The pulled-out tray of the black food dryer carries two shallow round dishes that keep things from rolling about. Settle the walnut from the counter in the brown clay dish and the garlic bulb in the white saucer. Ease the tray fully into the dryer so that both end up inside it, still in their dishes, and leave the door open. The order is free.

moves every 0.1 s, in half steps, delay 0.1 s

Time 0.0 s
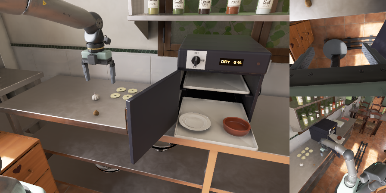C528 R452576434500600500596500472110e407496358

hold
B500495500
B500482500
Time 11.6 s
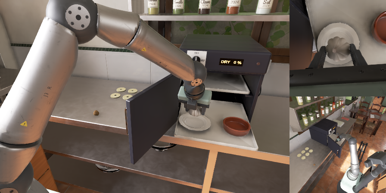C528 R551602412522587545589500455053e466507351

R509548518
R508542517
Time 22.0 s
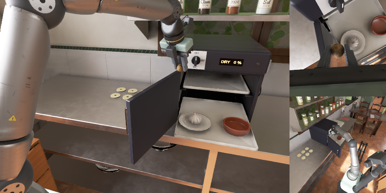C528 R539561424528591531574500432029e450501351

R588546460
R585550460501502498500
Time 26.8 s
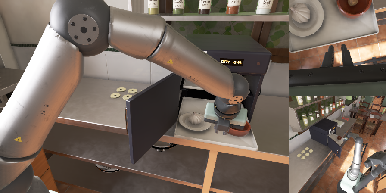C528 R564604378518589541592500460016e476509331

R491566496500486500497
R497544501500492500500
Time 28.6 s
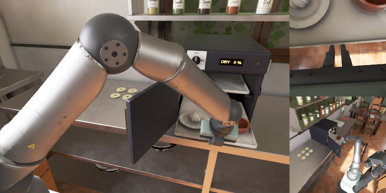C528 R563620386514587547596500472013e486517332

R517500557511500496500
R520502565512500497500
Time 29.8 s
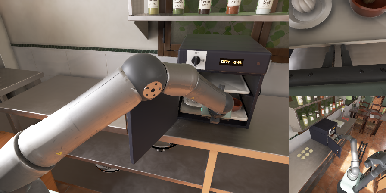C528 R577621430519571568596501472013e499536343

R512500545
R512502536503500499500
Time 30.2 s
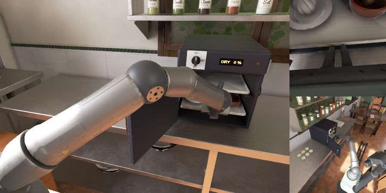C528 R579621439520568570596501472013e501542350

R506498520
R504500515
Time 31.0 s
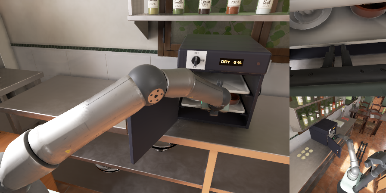C528 R581621444520568570596501472013e501546354

hold
R501500503
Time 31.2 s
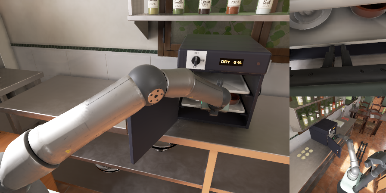C528 R581620444520568570596501472013e501546354

hold
R501500503
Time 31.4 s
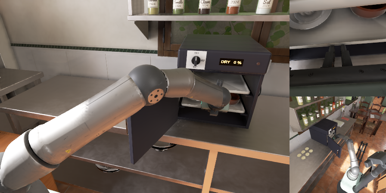C528 R581620444520568570596501472013e501546355

hold
hold
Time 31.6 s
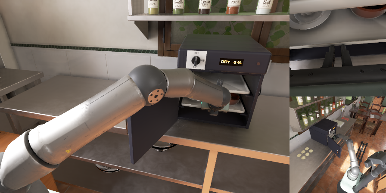C528 R581620444520568570596501472013e501546355

R501502503
hold
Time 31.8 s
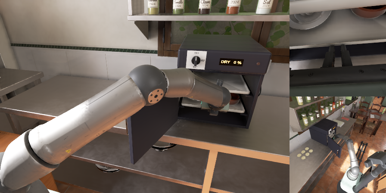C528 R581620444520568570596501472013e501546355

R501500503
hold
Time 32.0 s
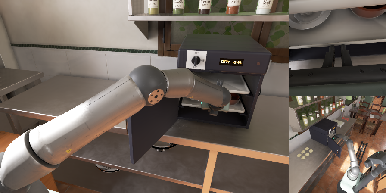C528 R581621445520568570596501472013e501546355

hold
R500500504
hold
R499500506
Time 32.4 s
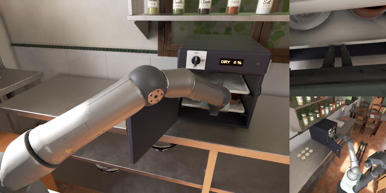C528 R581620444520568570596501472013e501546355

R501500507
R502500510
hold
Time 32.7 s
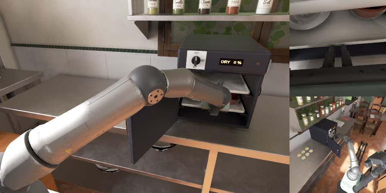C528 R581620444520568570596501472013e501546355

R498500513
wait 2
R496500503501500498504
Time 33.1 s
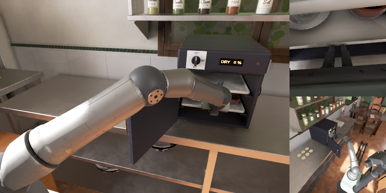C528 R581620444520569570596501472013e501547355

R493498492501500498512
R489494468502500501500
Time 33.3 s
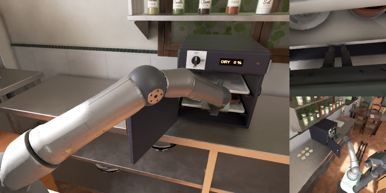C528 R581620444521569570596500472017e500546355

R484486444502500501522
R479480428
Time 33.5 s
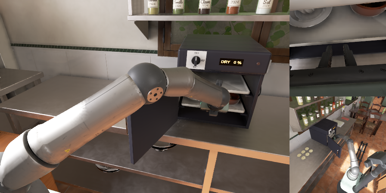C528 R580620442521568570596500472025e500543352

R476474420500498500523
R476468420
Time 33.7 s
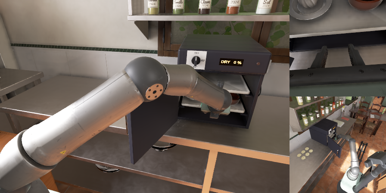C528 R578618434521568570596500471047e500538345

R478466430499500502515
R482470445
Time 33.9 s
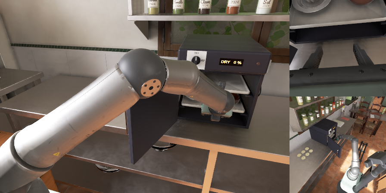C528 R575614425521568571596500472070e498531338

R486476456500500500504
R490484469
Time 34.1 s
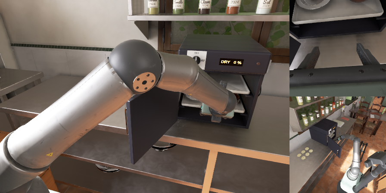C528 R573611418521568570596501472085e495527333

R495490482
R498496495
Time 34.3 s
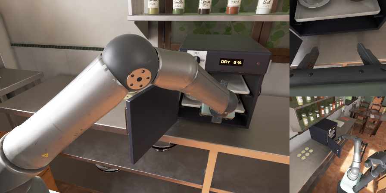C528 R572609414521568570596500471089e494524330

hold
hold
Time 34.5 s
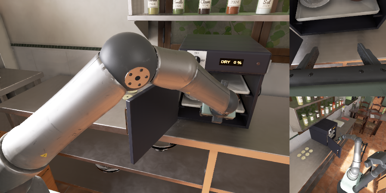C528 R572608414521568570596500472089e493524330

R501500498
hold
R500500500
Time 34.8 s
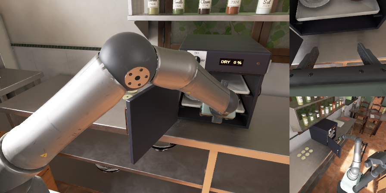C528 R572608414520568570596500472089e493524330

hold
hold
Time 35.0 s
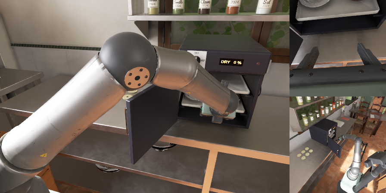C528 R572608413520568570596500472089e493524330

hold
hold
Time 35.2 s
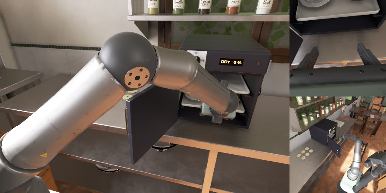C528 R572608414520568570596500472089e493524330

hold
hold
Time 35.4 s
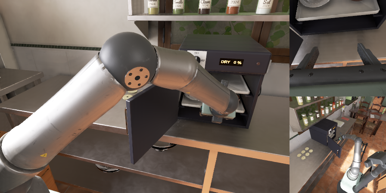C528 R572608414521568570596500472089e493524330

hold
hold
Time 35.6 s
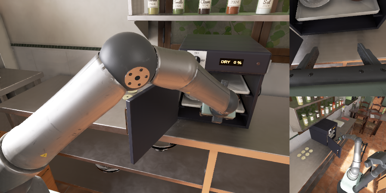C528 R572608414521568570596500472089e493524330

done
